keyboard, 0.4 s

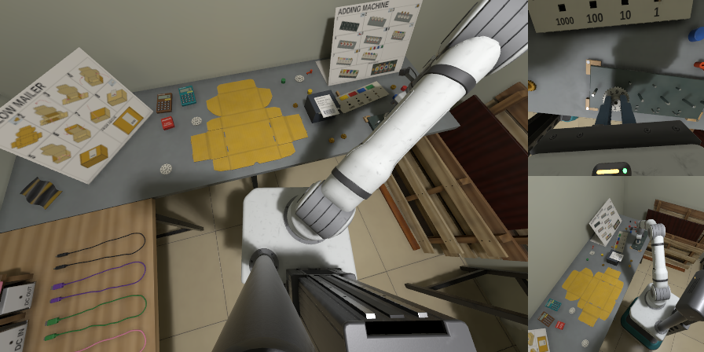R 564 625 532, -1 100 0, 90 1 44, 15. Base. Camera 696, 0 93 36, 100 0 0

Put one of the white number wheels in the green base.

> f8 x15
